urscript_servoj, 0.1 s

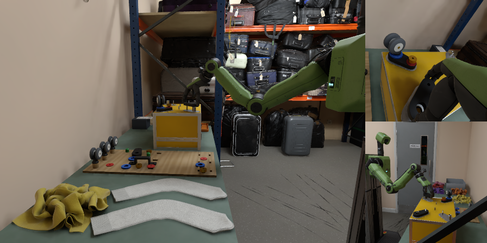R joints 50 17 86 -100 34, 665 -317 246, 12 12 -99, 77 -64 1, 89, tips 15 -4 124, 24 100 125, 6 100 126, -10 43 56. Torso joints 710. Base. Camera 512 854 391, 16 -97 -20, -99 -17 0
servoj([0.8728, 0.3020, 1.5097, -1.7496, 0.5856])
rq_move(19)
set_thumb([0.015, -0.004, 0.124])
set_index([0.024, 0.100, 0.125])
set_middle([0.006, 0.100, 0.126])
set_ring([-0.010, 0.043, 0.056])
set_torso([0.710])
set_base([0.000, 0.000, 0.0000])

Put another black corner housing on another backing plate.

servoj([0.8605, 0.3016, 1.5088, -1.7402, 0.5898])
rq_move(59)
set_thumb([0.016, 0.029, 0.124])
set_index([0.021, 0.081, 0.127])
set_middle([0.007, 0.086, 0.126])
set_base([0.000, 0.000, 0.0003])
